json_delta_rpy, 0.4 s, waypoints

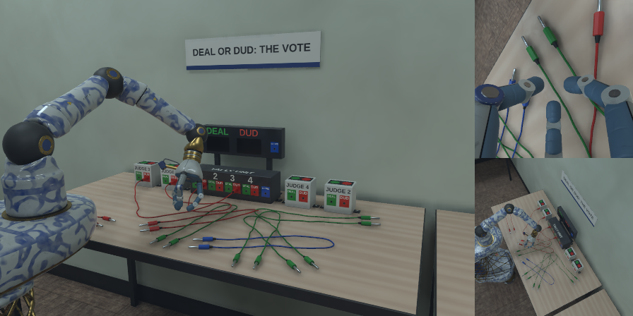R 410 -201 82, -58 -11 -81, 79 16 -59, 26, tips 0 -21 146, 18 11 146, -18 10 146. Base. Camera -569 -875 489, 88 43 -21, 44 -90 -2

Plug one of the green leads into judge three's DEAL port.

{"arm": {"position": {"x": -43.5, "y": -41.4, "z": -27.7}, "rotation": {"roll": -0.4, "pitch": 2.9, "yaw": -18.0}, "grip": 0.19, "index": {"index_x": 0.2, "index_y": 0.1, "index_z": 0.1}, "middle": {"middle_x": -0.6, "middle_y": 0.7, "middle_z": -0.3}}, "base": {"forward": 0.1, "left": 0.0, "turn_left": 0.0}}
